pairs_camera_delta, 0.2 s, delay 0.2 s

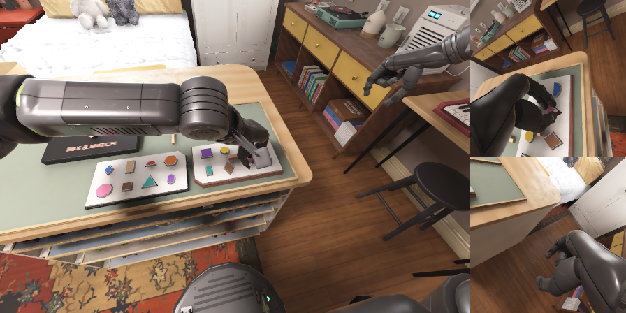R 387 -163 476, -3 60 80, -61 -64 46, 24, tips 15 20 124, 15 74 126, 6 43 74, -10 40 66, -22 39 60. L 37 7 445, -4 60 80, -74 52 -42, 7, tips 15 -36 124, 24 -56 126, 6 -59 125, -10 -43 56, -22 -42 51. Base. Camera 414, 3 -60 -80

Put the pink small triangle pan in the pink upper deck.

R: position x=+0 y=+0 z=+0 grip=+1 thumb thumb_x=+0 thumb_y=+1 thumb_z=+0 index index_x=+0 index_y=+0 index_z=+0 middle middle_x=+0 middle_y=+0 middle_z=+0 ring ring_x=+0 ring_y=+0 ring_z=+0 little little_x=+0 little_y=-1 little_z=-1 | L: position x=-2 y=+5 z=+7 rotation rx=+0.5 ry=-0.6 rz=-0.8 grip=-7 thumb thumb_x=+1 thumb_y=-8 thumb_z=-2 index index_x=-2 index_y=+5 index_z=-2 middle middle_x=+0 middle_y=+4 middle_z=-1 ring ring_x=+0 ring_y=+0 ring_z=+0 little little_x=+0 little_y=+0 little_z=+0 | base forward=+0 left=+0 turn_left=+0.0
